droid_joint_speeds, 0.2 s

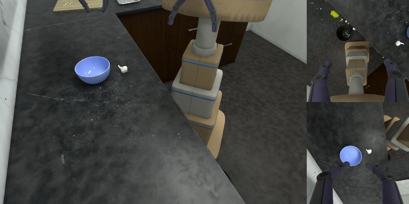R joints -8 127 18 133 -64 25 33, 284 -404 1117, 9 1 -100, -44 90 -3, 39, tips 0 -28 146, 0 27 147. L joints 124 -13 -96 93 -73 32 -71, 283 -24 1116, 0 0 -100, 0 -100 0, 126, tips 0 75 146, 0 -74 147. Torso joints 578. Camera 900 97 1401, -63 -27 -73, -38 92 -2

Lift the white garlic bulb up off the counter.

[0.20, -0.20, -0.19, 0.01, -0.10, -0.08, -0.10, 0.69, 0.000, 0.000, 0.000, 0.000, 0.000, 0.000, 0.00, 0.00, 0.00, 0.00, 0.00, 0.00, 0.00, 0.00, 0.000, 0.000, 0.000, 0.000, 0.000, 0.000, 0.000]
